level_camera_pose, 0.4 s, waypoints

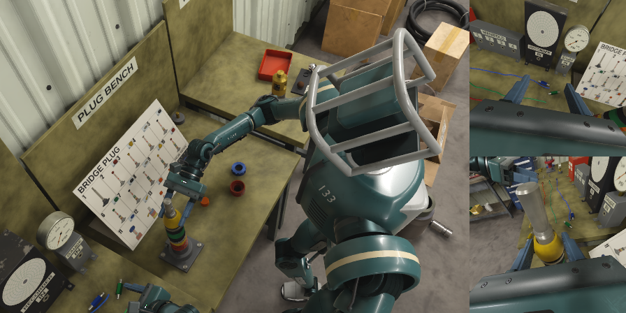R -190 1054 543, -39 44 -81, -90 0 43, 54. L -288 1019 298, -82 46 35, 39 -1 92, 69. Base. Camera 1299, -1 81 58, 100 1 0
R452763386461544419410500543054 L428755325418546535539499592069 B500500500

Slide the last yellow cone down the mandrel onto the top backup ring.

R453765386461544419410500543046
